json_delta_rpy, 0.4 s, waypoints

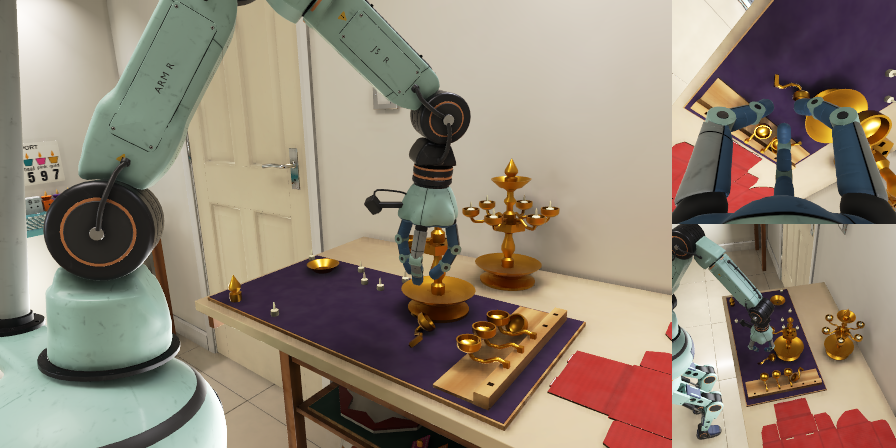R 342 -243 146, 2 13 -99, 97 23 5, 28, tips 0 -22 147, 19 11 146, -19 11 146. Base. Camera -299 -571 418, 76 60 -25, 60 -79 -6

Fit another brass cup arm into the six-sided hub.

{"arm": {"position": {"x": -6.8, "y": -2.0, "z": -92.0}, "rotation": {"roll": 0.2, "pitch": 1.0, "yaw": 0.9}, "grip": 0.20, "thumb": {"thumb_x": 0.0, "thumb_y": -0.1, "thumb_z": 0.0}, "index": {"index_x": 0.1, "index_y": 0.0, "index_z": 0.0}, "middle": {"middle_x": -0.1, "middle_y": 0.0, "middle_z": 0.0}}, "base": {"forward": 0.1, "left": 0.0, "turn_left": 0.0}}
